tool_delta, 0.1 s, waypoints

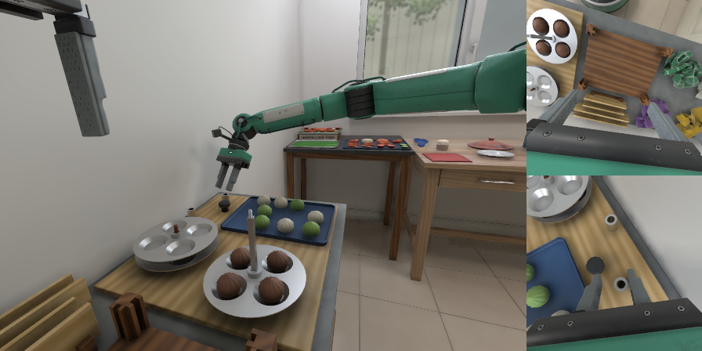R -140 267 738, -36 83 -43, -77 1 64, 40. L -156 12 146, 0 100 0, -27 0 -96, 110. Base. Camera 1164, -2 31 95, 100 5 0

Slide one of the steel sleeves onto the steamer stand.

R496508498498502501500 L500501500500500500500 B500500500
